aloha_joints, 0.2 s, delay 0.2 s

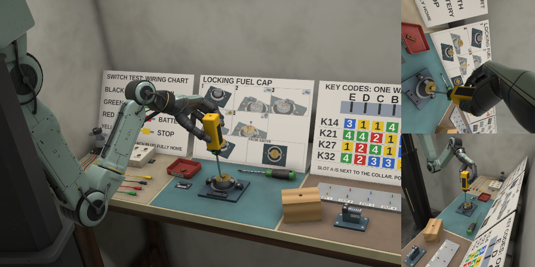R joints 30 6 127 -19 -84 -38, 475 -336 214, -15 -63 -76, 97 -23 -1, 36, tips 20 28 149, 28 83 150, 6 83 150, -16 83 146. Torso joints 705. Camera -899 -640 949, 86 21 -46, 15 -98 -16
[0.526, 0.106, 2.221, -0.328, -1.467, -0.658, 0.31, 0.020, 0.028, 0.149, 0.028, 0.083, 0.150, 0.006, 0.083, 0.150, -0.016, 0.083, 0.146, 0.705]

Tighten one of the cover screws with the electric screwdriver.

[0.530, 0.095, 2.214, -0.320, -1.446, -0.649, 0.18, 0.019, 0.063, 0.137, 0.027, 0.064, 0.145, 0.005, 0.075, 0.146, -0.016, 0.076, 0.144, 0.705]
